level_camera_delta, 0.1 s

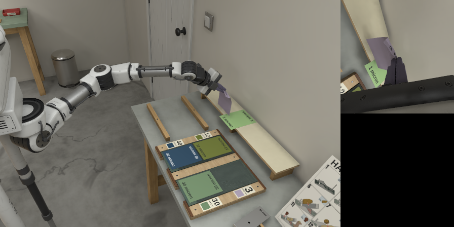R 246 702 1079, 74 60 30, 56 -80 23, 0. Base. Camera 1732, 0 62 79, 100 -1 0

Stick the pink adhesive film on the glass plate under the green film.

R512500447499500503499
